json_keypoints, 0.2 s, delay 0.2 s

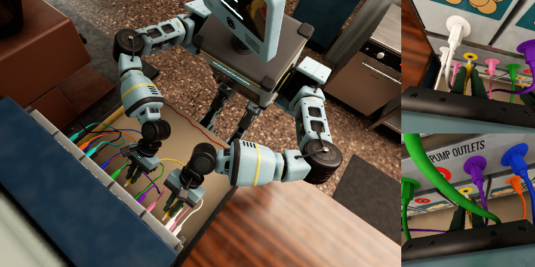R 690 -43 124, 70 -1 -71, -2 -100 0, 14. L 691 142 188, 71 -1 -70, -1 -100 0, 14. Base. Camera 734 234 899, -39 -23 -89, -61 79 7
{"right": {"points": [605.5, -40.9, 209.0, 690.3, -25.8, 123.8, 689.6, -59.5, 123.8]}, "left": {"points": [605.5, 142.7, 271.9, 691.0, 125.1, 187.8, 691.1, 158.8, 187.7]}, "base": [0.0, 0.0, 0.000]}

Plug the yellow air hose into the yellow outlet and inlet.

{"right": {"points": [621.2, -41.9, 208.2, 705.9, -33.6, 123.0, 705.5, -53.6, 123.0]}, "left": {"points": [621.2, 142.9, 271.4, 707.2, 132.1, 187.8, 707.4, 152.1, 187.8]}, "base": [-0.2, 0.0, 0.000]}
